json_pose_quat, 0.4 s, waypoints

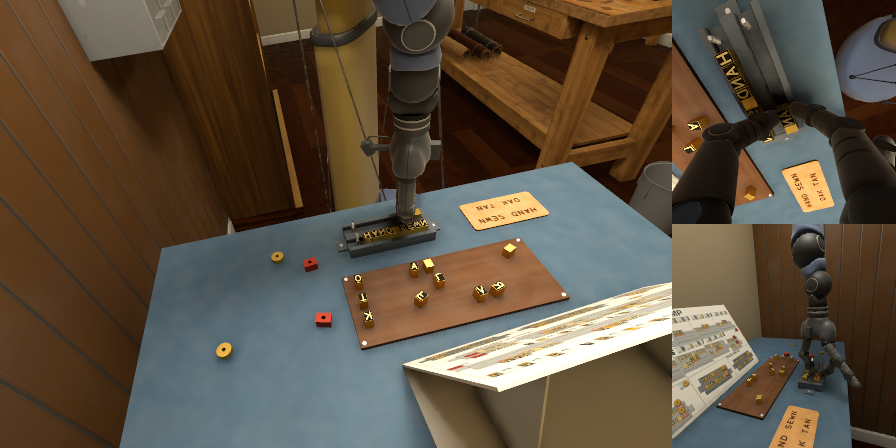R 231 -635 48, 0 0 -100, -16 99 0, 65, tips 0 -17 177, 15 15 178, -15 125 156. Base. Camera 353 -1179 528, -34 65 -68, 92 38 -10
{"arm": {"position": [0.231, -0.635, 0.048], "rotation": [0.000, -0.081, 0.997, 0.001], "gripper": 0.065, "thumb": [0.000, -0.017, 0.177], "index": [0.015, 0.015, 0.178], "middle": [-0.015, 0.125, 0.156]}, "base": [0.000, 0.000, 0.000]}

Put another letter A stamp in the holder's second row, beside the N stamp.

{"arm": {"rotation": [0.000, -0.082, 0.997, 0.002], "gripper": 0.086, "thumb": [0.000, -0.034, 0.175], "index": [0.015, 0.027, 0.177], "middle": [-0.015, 0.127, 0.155]}}
